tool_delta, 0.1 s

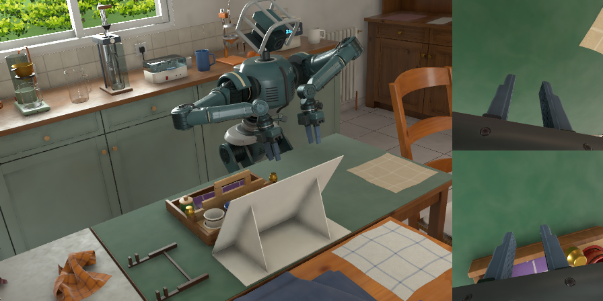R 120 790 1669, 20 97 -17, 58 -25 -77, 33. L 301 791 1803, 11 97 -23, 59 -25 -77, 33. Base. Camera 901, -4 41 91, 100 9 0

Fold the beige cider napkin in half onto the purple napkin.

R499501501500500500500 L499501501500500500500 B520481518
